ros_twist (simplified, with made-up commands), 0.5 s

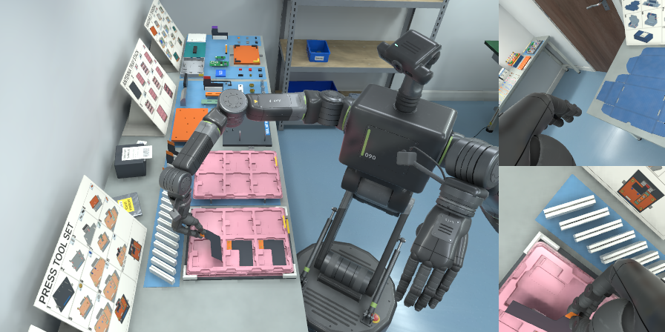R 514 -404 99, -38 58 -72, 42 -59 -69, 0, tips 15 40 124, 23 50 126, 6 52 125, -10 43 56, -22 41 51. L 607 165 488, 0 0 -100, -100 0 0, 96, tips 15 12 123, 21 -106 124, 4 -106 125, -13 -107 122, -28 -104 102. Base. Camera 1109 106 1095, -64 -37 -67, -53 85 4

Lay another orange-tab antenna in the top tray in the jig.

right_twist: {linear: {x: 0.006, y: 0.000, z: -0.030}, angular: {x: -0.09, y: 0.07, z: -0.12}}
right_gripper: {position: 0.000}
right_thumb: {thumb_x: 0.000, thumb_y: 0.000, thumb_z: 0.000}
right_index: {index_x: 0.000, index_y: 0.000, index_z: 0.000}
right_middle: {middle_x: 0.000, middle_y: 0.000, middle_z: 0.000}
right_ring: {ring_x: 0.000, ring_y: 0.000, ring_z: 0.000}
right_little: {little_x: 0.000, little_y: 0.000, little_z: 0.000}
left_twist: {linear: {x: 0.000, y: 0.000, z: 0.000}, angular: {x: 0.00, y: 0.00, z: 0.00}}
left_gripper: {position: 0.096}
left_thumb: {thumb_x: 0.000, thumb_y: 0.000, thumb_z: 0.000}
left_index: {index_x: 0.000, index_y: 0.000, index_z: 0.000}
left_middle: {middle_x: 0.000, middle_y: 0.000, middle_z: 0.000}
left_ring: {ring_x: 0.000, ring_y: 0.000, ring_z: 0.000}
left_little: {little_x: 0.000, little_y: 0.000, little_z: 0.000}
cmd_vel: {linear: {x: 0.000, y: 0.000}, angular: {z: 0.000}}
